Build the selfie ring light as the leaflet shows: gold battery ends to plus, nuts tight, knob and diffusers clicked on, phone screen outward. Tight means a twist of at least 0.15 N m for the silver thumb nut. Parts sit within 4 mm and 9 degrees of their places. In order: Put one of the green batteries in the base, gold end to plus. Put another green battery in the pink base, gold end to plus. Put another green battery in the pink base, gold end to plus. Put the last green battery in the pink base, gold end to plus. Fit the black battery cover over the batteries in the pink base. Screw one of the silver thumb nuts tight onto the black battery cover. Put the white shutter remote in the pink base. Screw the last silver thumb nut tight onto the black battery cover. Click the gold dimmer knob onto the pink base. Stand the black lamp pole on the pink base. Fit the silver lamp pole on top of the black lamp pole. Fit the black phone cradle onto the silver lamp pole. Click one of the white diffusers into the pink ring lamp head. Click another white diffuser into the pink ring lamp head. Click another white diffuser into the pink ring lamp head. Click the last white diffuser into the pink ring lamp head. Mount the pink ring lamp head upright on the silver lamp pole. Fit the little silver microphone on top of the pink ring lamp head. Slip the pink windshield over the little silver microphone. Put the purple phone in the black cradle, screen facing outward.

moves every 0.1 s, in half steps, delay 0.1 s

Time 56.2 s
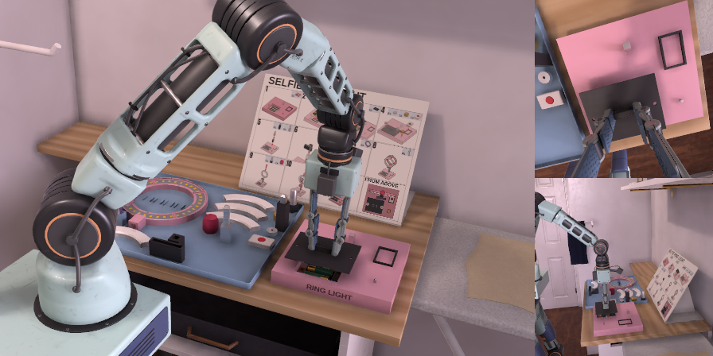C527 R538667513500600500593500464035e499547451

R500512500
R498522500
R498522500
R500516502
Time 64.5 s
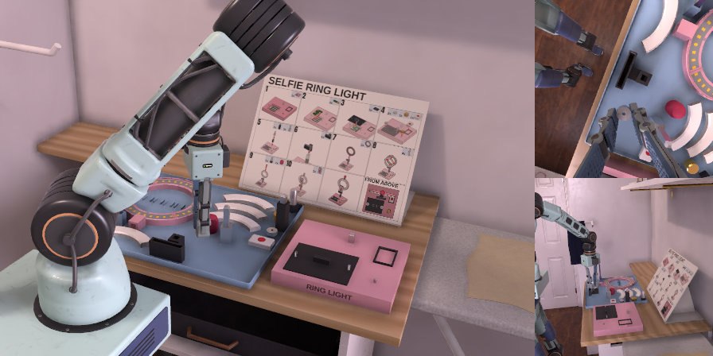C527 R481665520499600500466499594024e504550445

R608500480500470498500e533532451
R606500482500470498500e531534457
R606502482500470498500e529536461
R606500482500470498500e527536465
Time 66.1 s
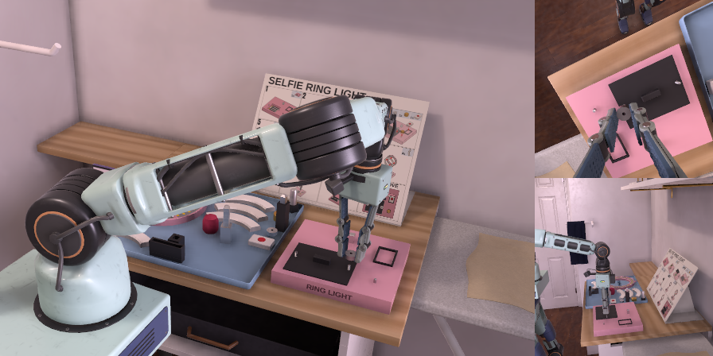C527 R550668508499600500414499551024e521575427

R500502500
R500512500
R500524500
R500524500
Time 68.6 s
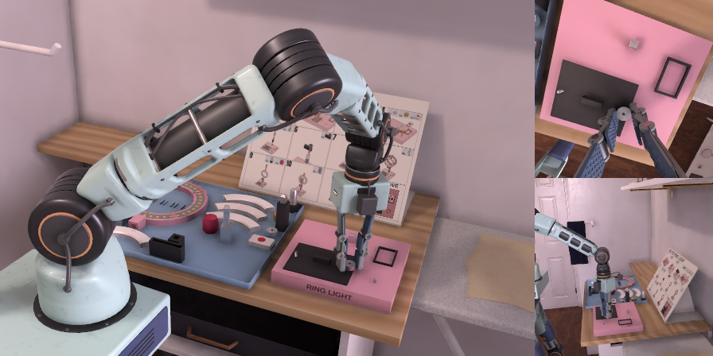C527 R551674508500600500600500500024e512559442

R500500500500616500500
R500500500498614500500e481480528
R500500500498616500500
R500500500500616500500
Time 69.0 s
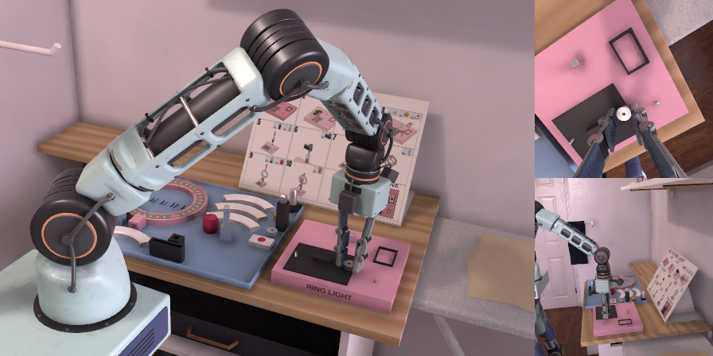C527 R551674508499600500565500424024e508555449

R500500500500616500500
R500500500500616500500e479484528
R500498500500616498500
R500498500500614498500
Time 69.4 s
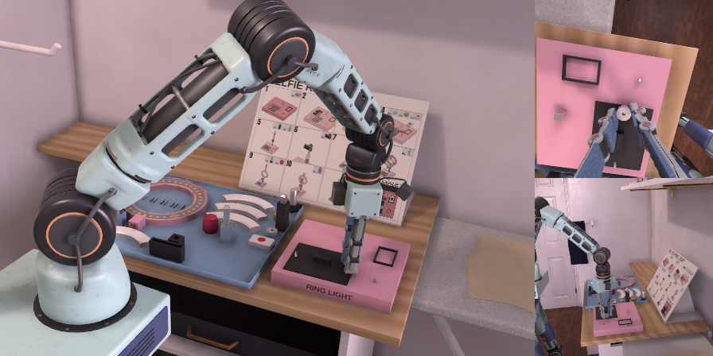C527 R551674508499600501484501401024e503551455

R500498500500616500500e479490528
R500498500500616500500
R500498500500614500500
R500498500500616500500
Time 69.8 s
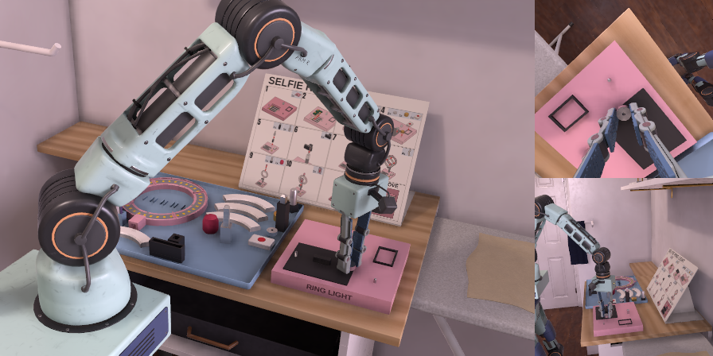C527 R551674508500600502414501448024e498549462

R500498500498616500500e481494530
R500498500498614500500
R500498500500616500500
R500498500500610500500
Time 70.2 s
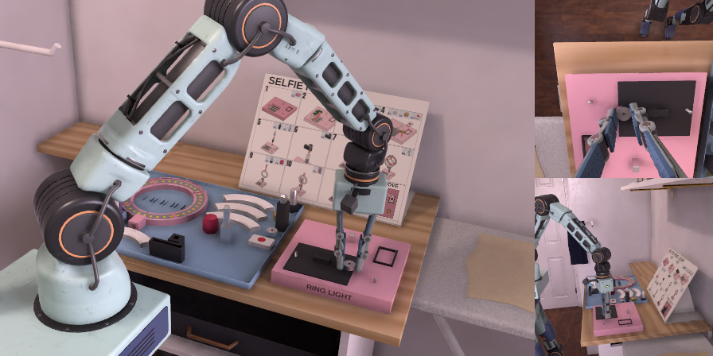C527 R551674508501600501405500532024e494548468

R500498500500600500500
R500498500498582500500e471504545
R500498500500550500500
hold
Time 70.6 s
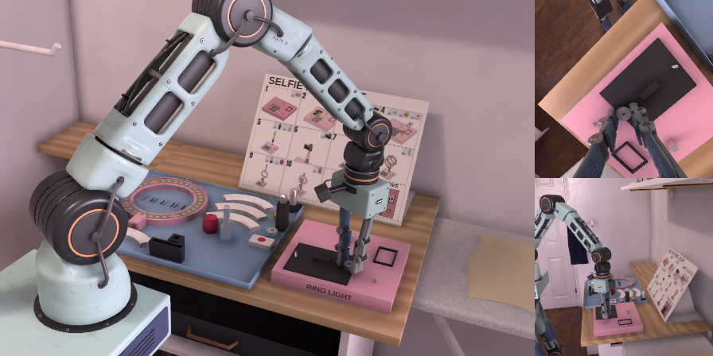C527 R551674508501600501439500580024e489548476

hold
R500498500500500500510
R500498500500500500507
hold
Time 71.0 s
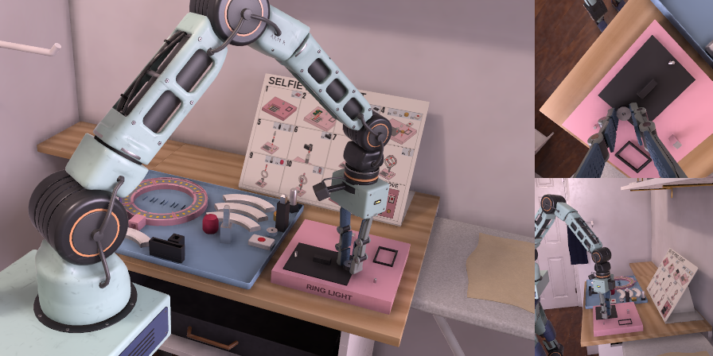C527 R551673508501600501440500580030e489548476

hold
R500502500500494500500e496502510
R498500500498466500500e494502512
R498500500498434502500
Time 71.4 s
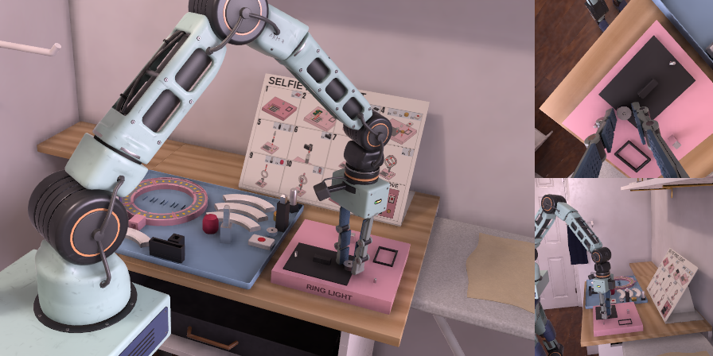C527 R551673508501600501432500573031e488548477

R500500498500406502500
R502500498500390500500
R500500500500384500500
R498500502500384500500
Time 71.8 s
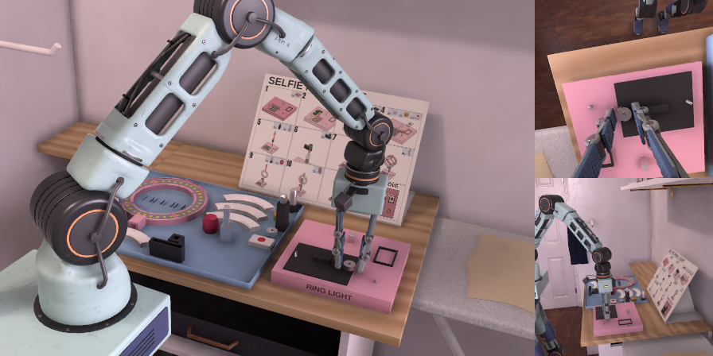C527 R551673508500600500400500505031e492548472

R500500500500384500500
R500500500500384500500e521500464
R500500500500384500500
R502500500500384500500
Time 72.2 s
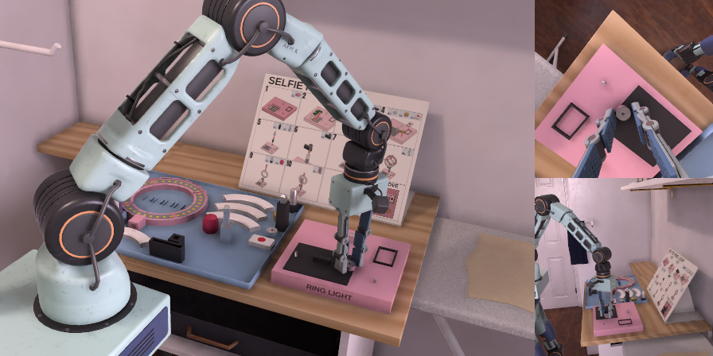C527 R551673508501600500432500427031e496548465

R500500500500382502500
R500500500500382502500
R500500500500384500500e523508465
R500500500500384500500
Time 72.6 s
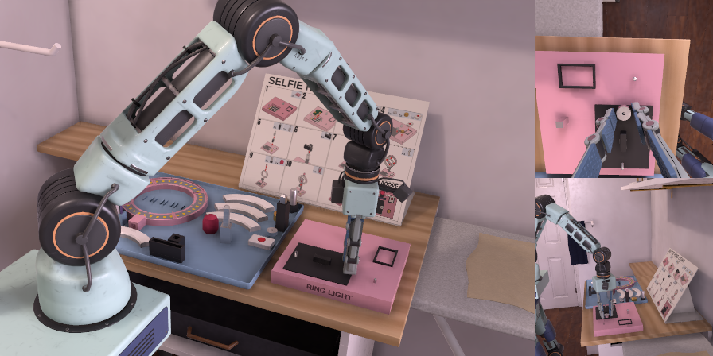C527 R551673508500600500513500401031e500550459

R500500500500382500500
R500502500500382502500
R500502500500384502500
R500500500500386500500e523516465
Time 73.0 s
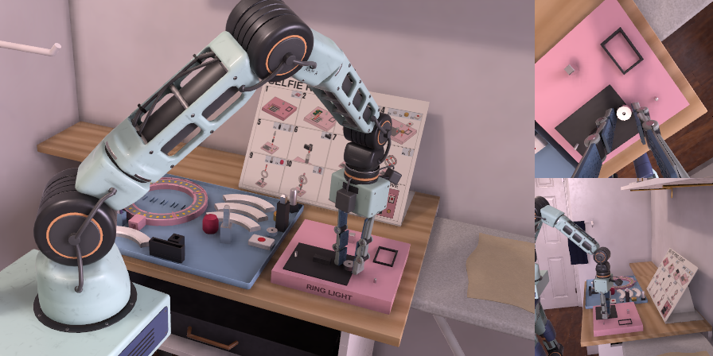C527 R551674508500600500585500447031e505552452

R500500500500384500500
R500500500500384500500
R500502500500384500500
R500500500500382500500e523524467
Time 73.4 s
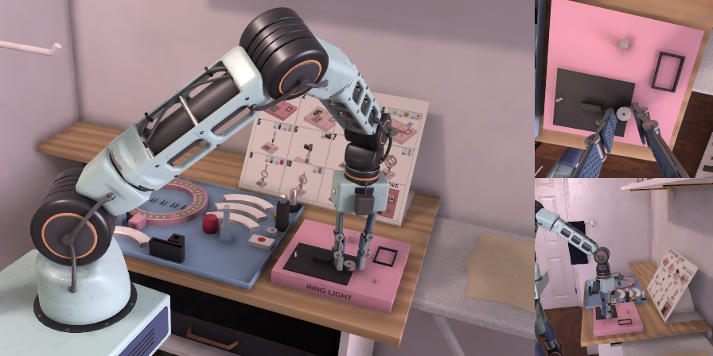C527 R550674508500600500595500531031e509556445

R500500500500384500500
R500500500500382500500
R500502500500384500500
R500502500500382500500e523532471
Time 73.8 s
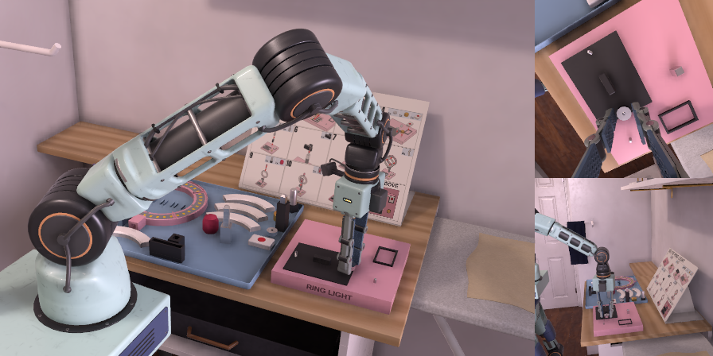C527 R550674508500600500536500593031e514562439

R500500500500384500500
R500500500500384500500
R500500502500384500500e523540473
R500500500500386500500
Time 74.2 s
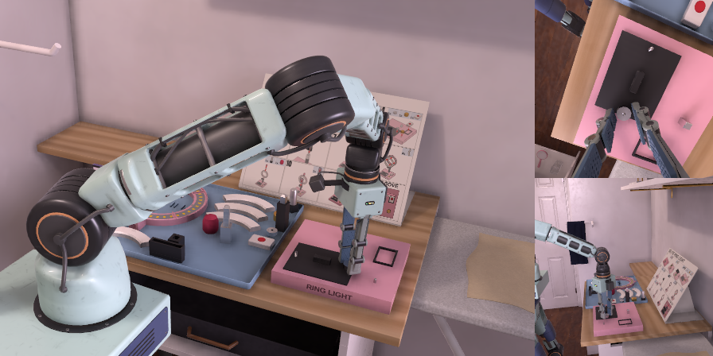C527 R550674508500600500451500587031e519569433

R502500498500398500500e518536478
R498500500500416500469
R500502500500452500500
hold
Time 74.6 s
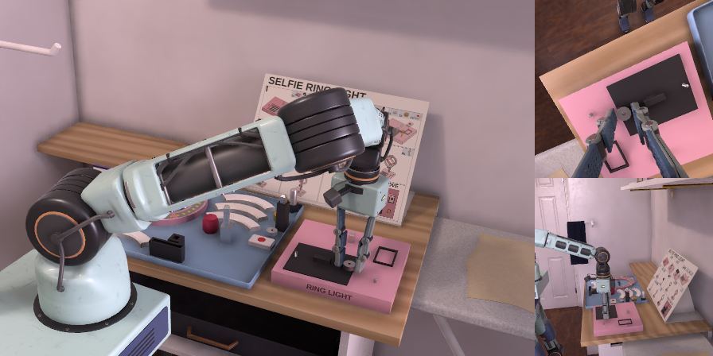C527 R550674508500600500410500544025e521575429

hold
R500502500500506500500
R500502500500532500500
R500502500500564500500
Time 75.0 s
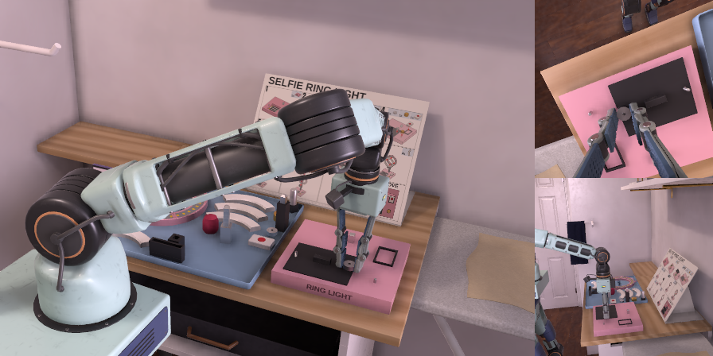C527 R550674508500600500415500552024e521574430

R500502500500590500500e490478516
R500502500500604500500
R500502500500608500500e488476520
R500500500500610500500
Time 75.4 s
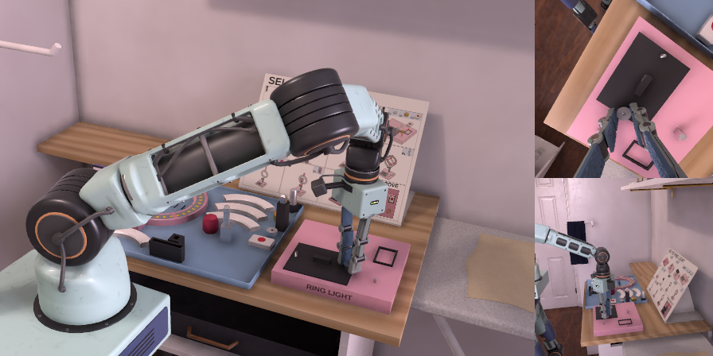C527 R550674508500600500472500596024e518568433

R500500500500612500500
R500500500500612500500
R500500500500610500500e485478524
R500500500500608500500
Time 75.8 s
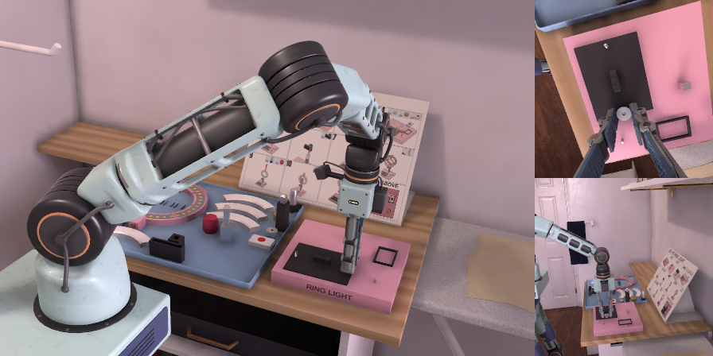C527 R550674508500600500553500585024e514562438

R500500500500610500500
R500500500500610500500
R500500500500612500500
R500500500500612500500e481482528
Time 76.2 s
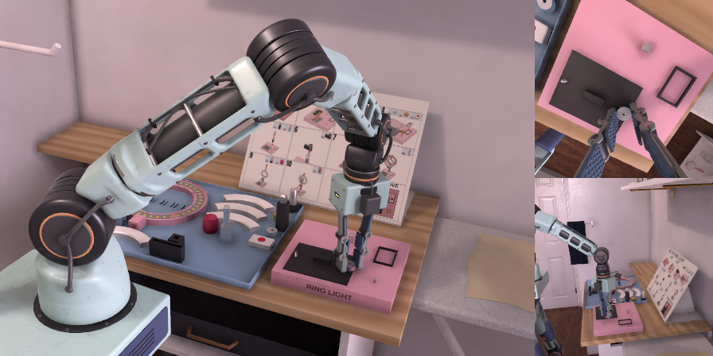C527 R551674508500600501598500519024e510557445

R500500500500610500500
R500500500500612502500
R500500500500612502500
R500500500500610500500
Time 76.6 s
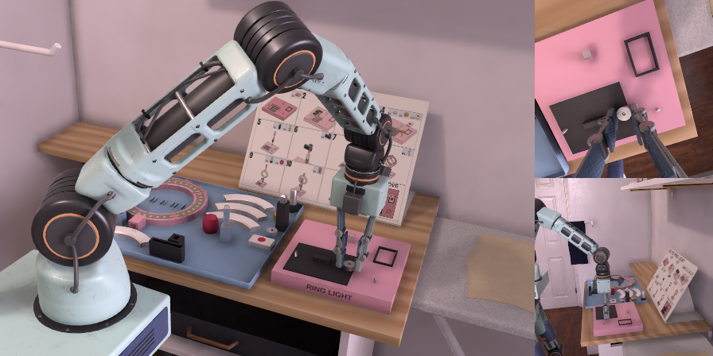C527 R551674508500600501580501440024e505553451

R500500500500610500500e481488528
R500500500500610500500
R500500500500612500500
R500500500500610500500
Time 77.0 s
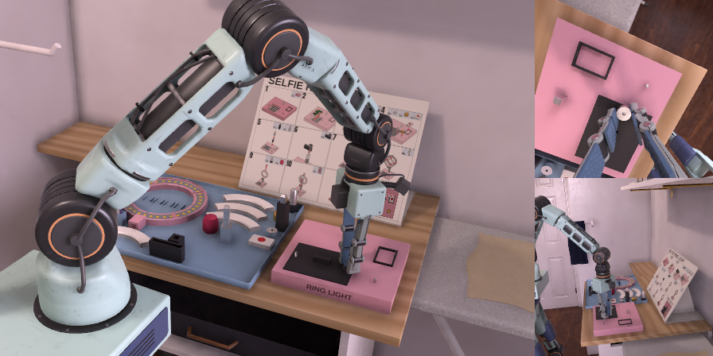C527 R551674508500600501509501400024e501550458

R500500500500610500500e483492528
R500500500500610500500
R500500500500612500500
R500500500500612500500
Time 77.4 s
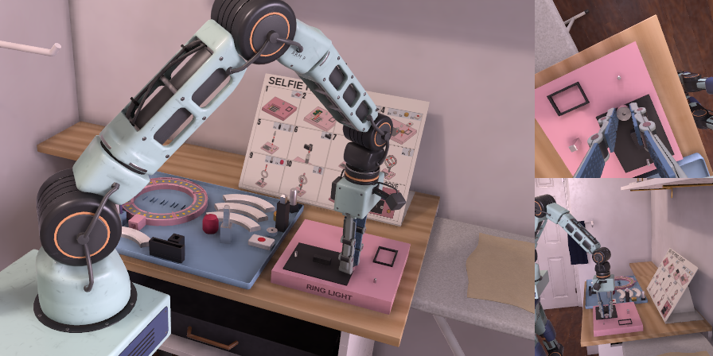C527 R551674508500600501432501426024e497549464

R500500500500610500500e483498528
R500500500498608500500
R500500500500612500500
R500500500500612500500
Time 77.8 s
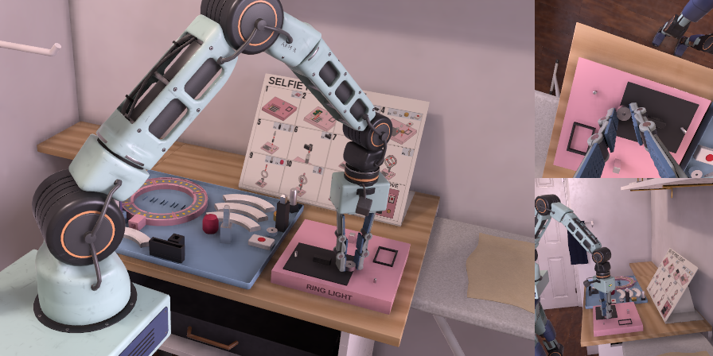C527 R551674508501600501400501501024e493548470

R500500500500608500500e485502526
R500500500500608502500
R500500500500596502500
R498500500500580500500e475506541
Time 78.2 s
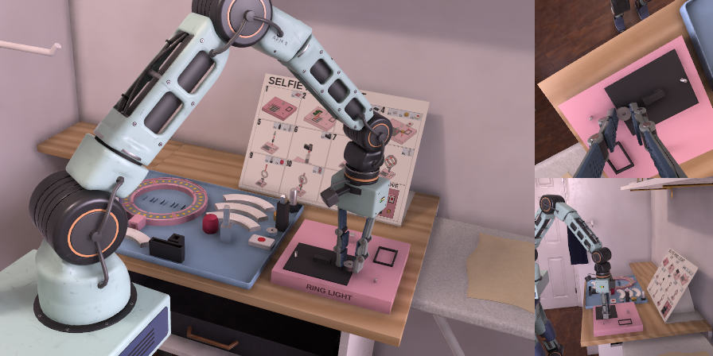C527 R551674508500600501429500571024e489549476

R500500500500548500500
hold
hold
R500500500498498500510
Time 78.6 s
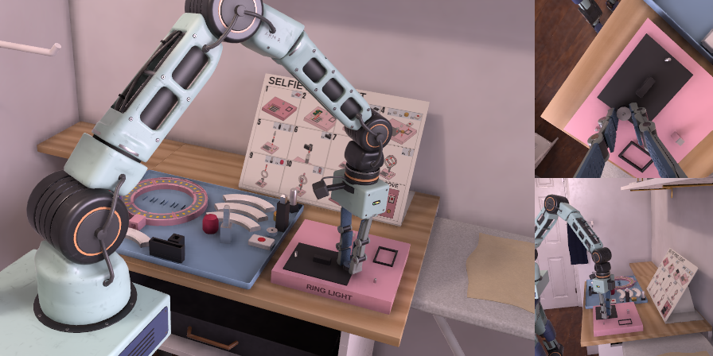C527 R551674508500600501446499584024e487549480

R500500500498500500507
R500500500500500500500
hold
R500500500500494500500e496500504
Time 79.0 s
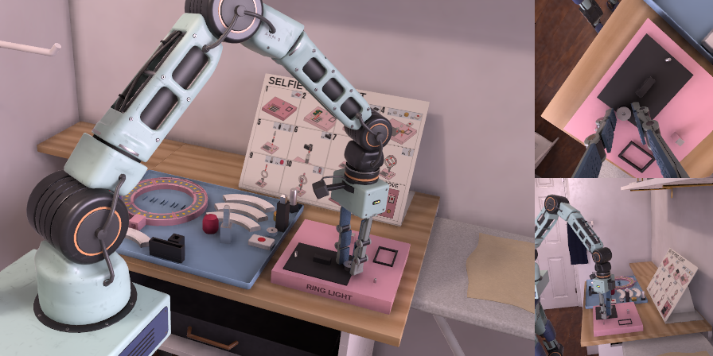C527 R551674508500600501446500584031e487549480

R498500500500466500500e494502508
R498500500500434500500
R500500500500408500500
R502500498500394500500
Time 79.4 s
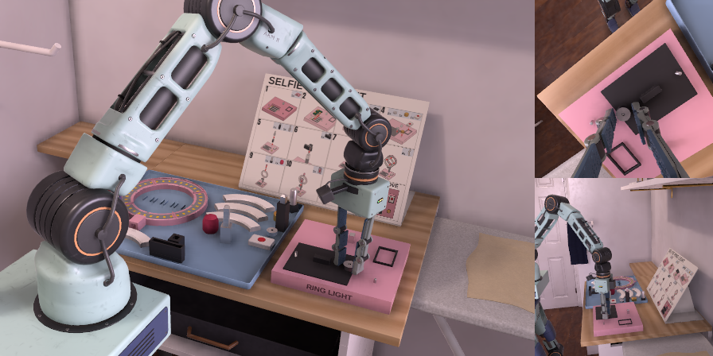C527 R551674508500600500415500552031e488549479

R502500500500388500500
R500500500500386500500
R500498500500388500500
R500500500500386500500
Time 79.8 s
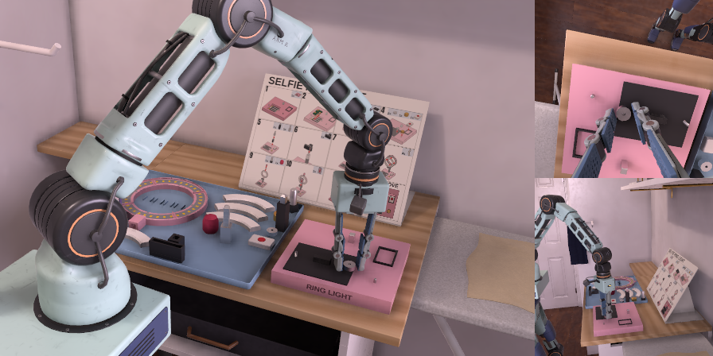C527 R551674508500600500404500471031e491548473

R500500500500384500500e523498465
R500500500500386500500
R502500500500386500500
R500500500500386500500
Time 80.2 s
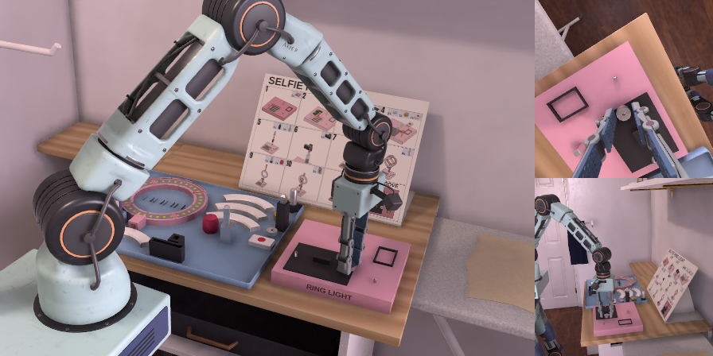C527 R551674508501600500459500409031e495548467

R500500500500386502500
R500500500500386502500
R500500500500386500500e523508465
R500500500500384500500
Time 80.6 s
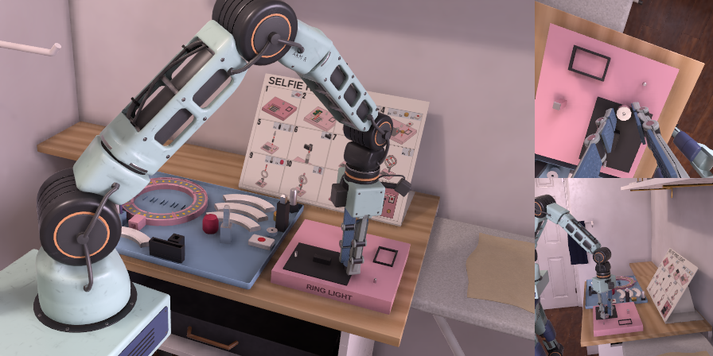C527 R551674508500600500543500410031e500550460

R500500500500386500500
R500502500500386500500
R500502500500388500500
R500500500500386502500e525518465
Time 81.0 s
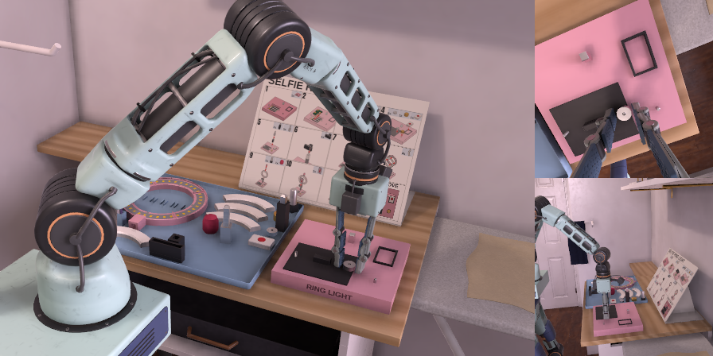C527 R551674508500600500597500474031e504552453

R500500500500388502500
R500502498500388500500
R500500500500386500500
R500500500500384500500e523522469
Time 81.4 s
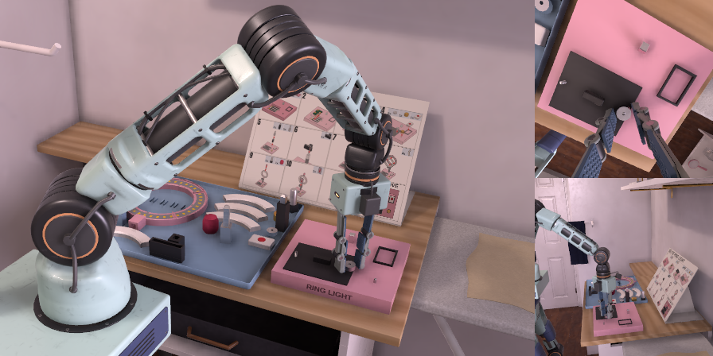C527 R550674508500600500583500555031e509556447

R500500500500384500500
R500502500500386500500
R500502502500386500500
R500500500500386500500e523530469
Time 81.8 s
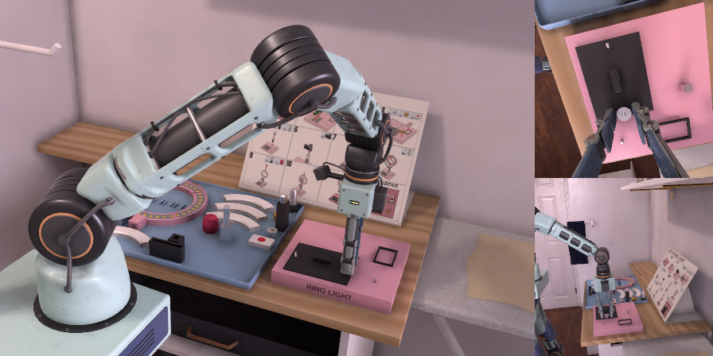C527 R550674508500600500511500599031e513561441

R500500500500386500500
R500500500500390500500e523536469
R500500500500400500500
R500502498500420500469
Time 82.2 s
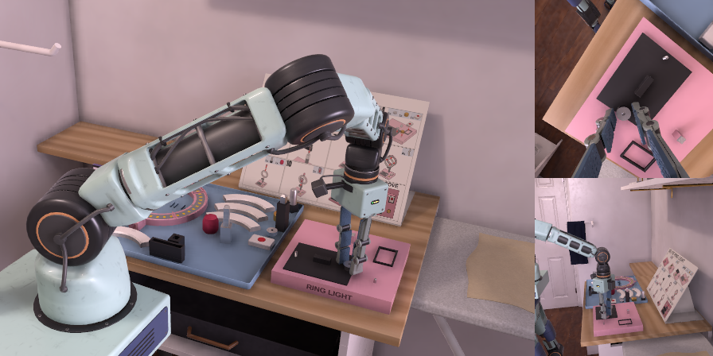C527 R550674508500600500436500577031e518568434

R500500500500452502500
R500500502500484500500
hold
R500500502500506500500
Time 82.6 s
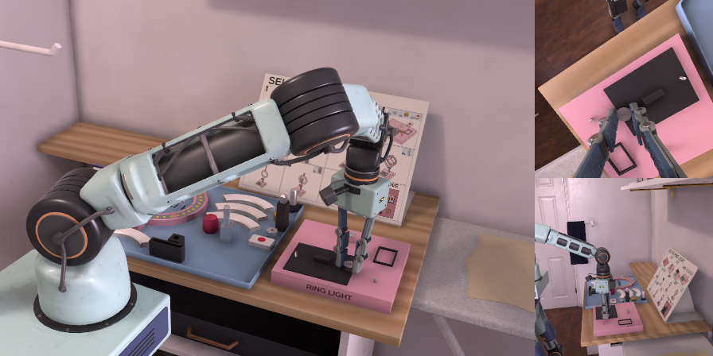C527 R550674508500600500421500561024e519569433

R502500500500534500500e498496502
R500500500500566500500
R500500500502594500500
R500500500500608500500
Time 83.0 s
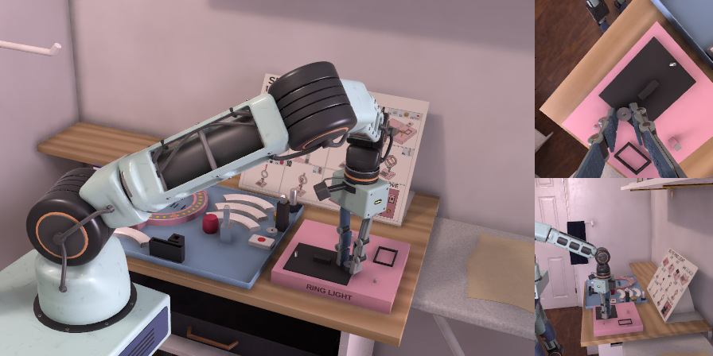C527 R550674508499600500455500590024e517566435

R502500500500614500500e483474524
R502500500500616500500
R502500500500616500500
R500500500498618500500
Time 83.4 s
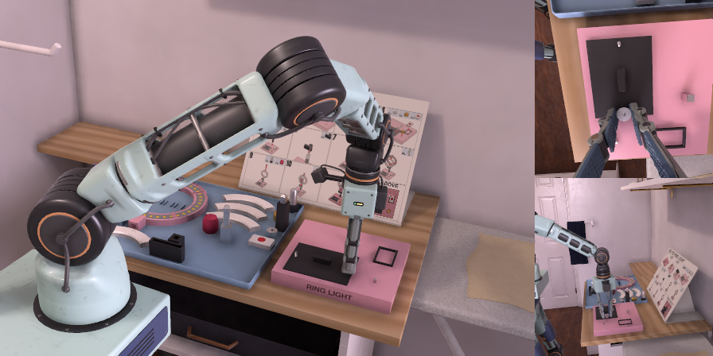C527 R550674508499600501538500592024e513560441

R500500500498616500500e479476530
R500500500498616500500
R500500500498616500500
R500500498498616500500
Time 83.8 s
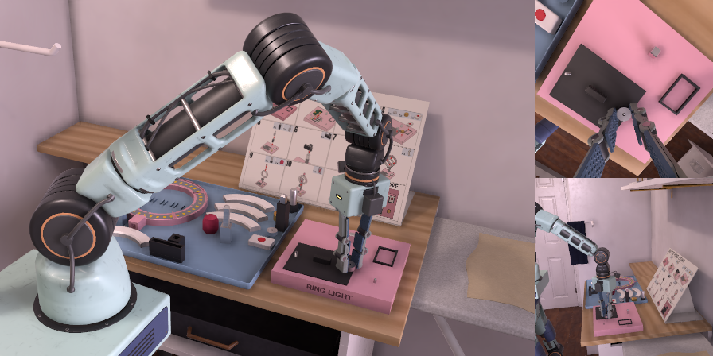C527 R551674508500600501596500530024e508555447

R500498498498614500500e479484528
R500498498500614500500
R500498498500618500500
R500498498500618500500
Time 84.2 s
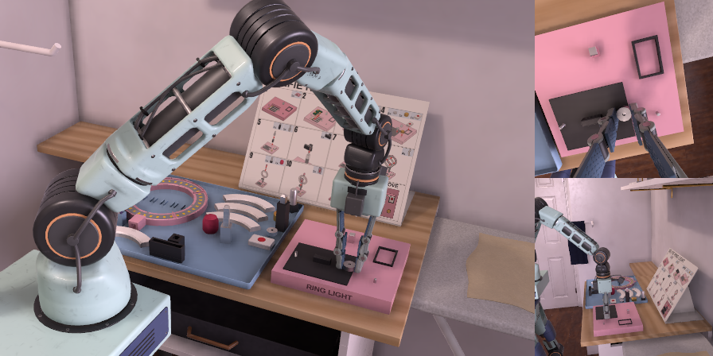C527 R551674508500600501584500446024e504552454

R498498500498614502500
R498498500500614502500e483492530
R498498500500616500500
R498498500500618500500
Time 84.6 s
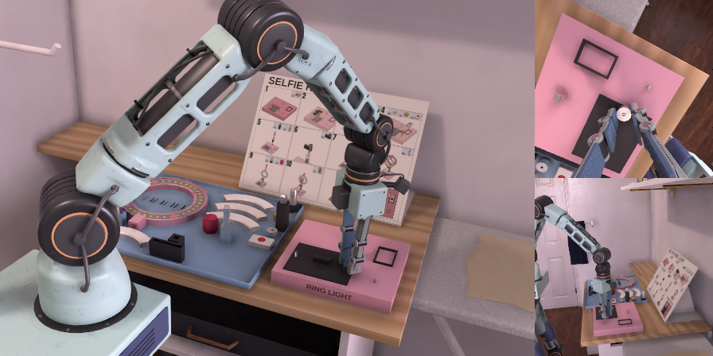C527 R551674508500600501514501401024e499550461

R498498500500616500500
R498498500500616500500e481496528
R498498500500616500500
R498498500500616500500
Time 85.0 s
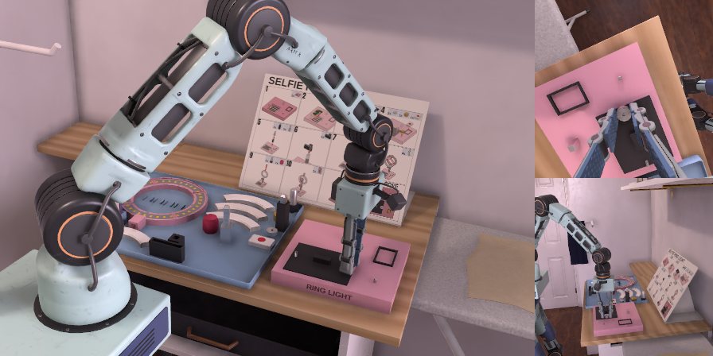C527 R551674508500600501434501425024e495549467

R498498500500618500500
R498498502500616500500
R498498502500616500500e483500530
R500498502500614500500
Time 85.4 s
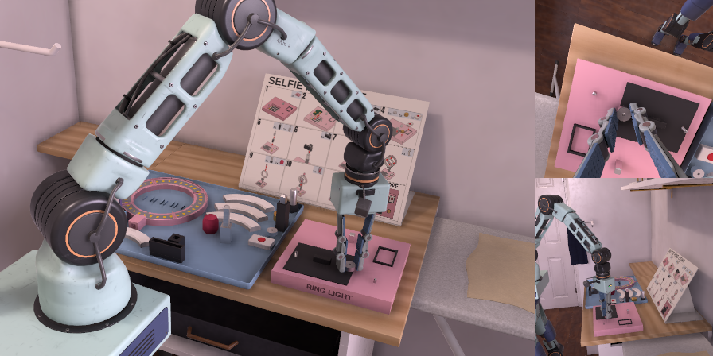C527 R551674508501600501400501503024e491548474

R500498500500602500500
R500498498500584500500
R498498498500550500500
hold
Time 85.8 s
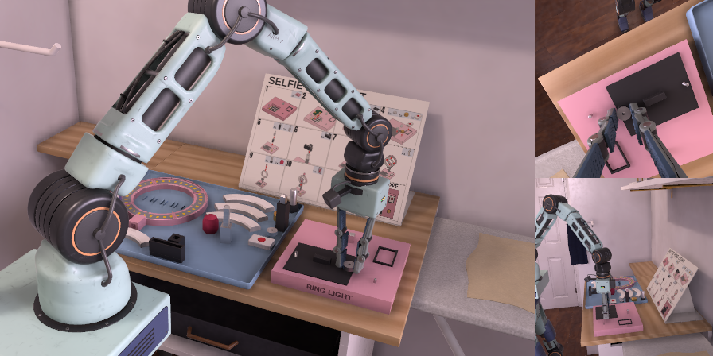C527 R551674508501600501418500558024e488549478

hold
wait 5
R498498500500502500510
hold
hold
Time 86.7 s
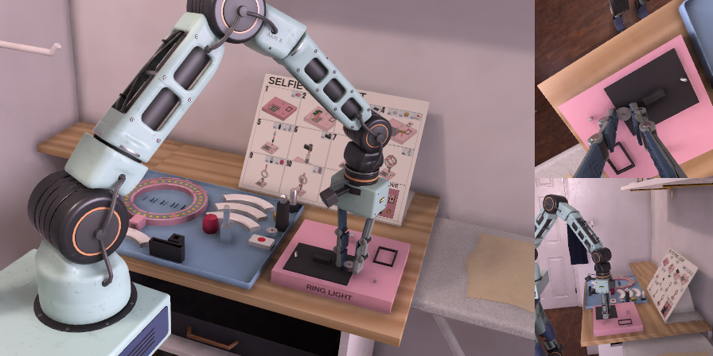C527 R551674508501600501419500559026e488549479

hold
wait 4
R502500500
hold
hold
